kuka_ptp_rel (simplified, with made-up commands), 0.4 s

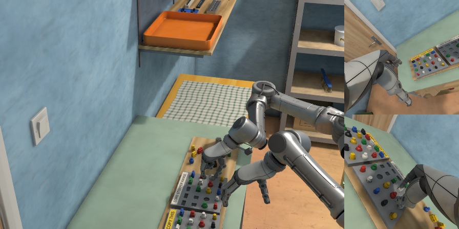R joints 77 61 -71 129 50 -76 77, 625 -127 70, 9 -1 -100, 97 22 8, 17, tips 15 28 134, 16 74 135, 7 48 75, -11 43 69. L joints 105 82 -67 106 -88 85 -131, 549 246 279, 0 0 -100, -100 0 0, 104, tips 9 10 133, 25 -112 135, 6 -113 135, -11 -113 131. Torso joints 502. Base. Camera 751 1284 1164, 2 -86 -50, -100 -2 1

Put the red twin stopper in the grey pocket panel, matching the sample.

R: PTP_REL {A1 -0.52, A2 6.21, A3 0.57, A4 -0.36, A5 2.30, A6 -6.91, A7 10.33}
R: GRIP(14.9)
R: SET_thumb({thumb_x 0.0, thumb_y 1.0, thumb_z 0.0})
R: SET_middle({middle_x -0.4, middle_y 0.1, middle_z 1.8})
R: SET_ring({ring_x 0.5, ring_y 0.1, ring_z 1.0})
L: PTP_REL {A1 -0.10, A2 0.04, A3 -0.03, A4 0.11, A5 -0.05, A6 -0.11, A7 0.06}
SET_torso({t1 1.0})
